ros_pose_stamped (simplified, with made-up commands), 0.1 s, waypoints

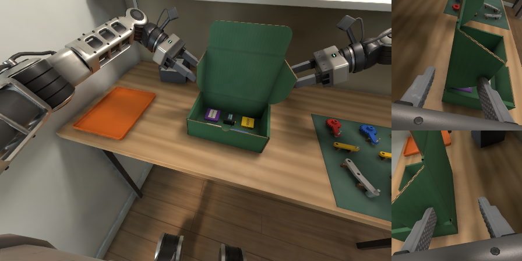R 565 -183 150, 11 84 -53, 99 -13 0, 62. L 572 84 149, -11 -84 -53, -99 13 0, 62. Base. Head 9 49. Camera 117 12 390, 65 11 -75, 16 -99 0
right_pose: {position: {x: 0.5646, y: -0.1830, z: 0.1504}, orientation: {x: -0.657, y: -0.577, z: -0.365, w: 0.320}}
right_gripper: {position: 0.0621}
left_pose: {position: {x: 0.5722, y: 0.0844, z: 0.1494}, orientation: {x: 0.578, y: -0.656, z: 0.320, w: 0.365}}
left_gripper: {position: 0.0621}
base: {forward: 0.0000, left: 0.0000, turn_left: 0.000}
head: {pan: 0.160, tilt: 0.848}

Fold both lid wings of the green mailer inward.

right_pose: {position: {x: 0.5649, y: -0.1792, z: 0.1507}, orientation: {x: -0.654, y: -0.582, z: -0.363, w: 0.320}}
left_pose: {position: {x: 0.5653, y: 0.0579, z: 0.1504}, orientation: {x: 0.579, y: -0.656, z: 0.322, w: 0.361}}
head: {pan: 0.157, tilt: 0.847}
